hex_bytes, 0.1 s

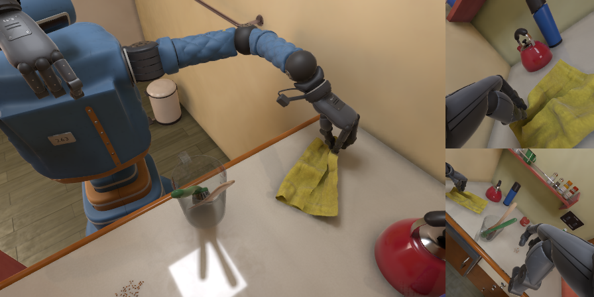R -295 287 407, 0 100 0, 68 0 -74, 28, tips 17 16 108, 27 77 109, 6 44 75, -13 40 66. L 261 536 484, 15 98 -12, -75 19 64, 0, tips 16 -37 125, 24 -51 125, 6 -50 125, -13 -48 121. Camera 602, -4 74 67, 100 5 0

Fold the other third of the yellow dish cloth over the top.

800800800800800800B438008008008008008008008008008008008007FE89083083D80F7FCFF9800800800800800800800800800800800800
